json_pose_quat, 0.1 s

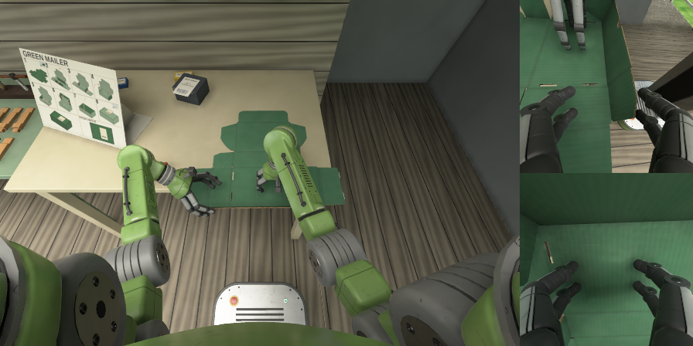R 488 -55 817, 1 1 -100, 0 100 1, 79, tips 18 -48 147, 18 47 147, -18 50 147, -18 -49 146. L 422 161 852, -12 -71 -69, -99 9 9, 90, tips 19 53 147, 18 -53 147, -18 -53 147, -18 53 147. Base. Head 0 59. Camera 94 0 1557, 52 0 -86, 0 -100 0
{"right": {"position": [0.488, -0.055, 0.817], "rotation": [0.007, -0.001, 1.000, 0.003], "gripper": 0.079, "thumb": [0.018, -0.048, 0.147], "index": [0.018, 0.047, 0.147], "middle": [-0.018, 0.050, 0.147], "ring": [-0.018, -0.049, 0.146]}, "left": {"position": [0.422, 0.161, 0.852], "rotation": [0.315, 0.635, -0.666, 0.232], "gripper": 0.090, "thumb": [0.019, 0.053, 0.147], "index": [0.018, -0.053, 0.147], "middle": [-0.018, -0.053, 0.147], "ring": [-0.018, 0.053, 0.147]}, "base": [0.000, 0.000, 0.000], "head": [-0.001, 1.031]}

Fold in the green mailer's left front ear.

{"right": {"position": [0.485, -0.056, 0.801], "rotation": [0.001, 0.003, 1.000, 0.000], "gripper": 0.084, "thumb": [0.018, -0.048, 0.146], "index": [0.018, 0.052, 0.148], "middle": [-0.018, 0.051, 0.147], "ring": [-0.018, -0.045, 0.147]}, "left": {"position": [0.453, 0.163, 0.841], "rotation": [0.259, 0.660, -0.668, 0.225], "gripper": 0.091}}
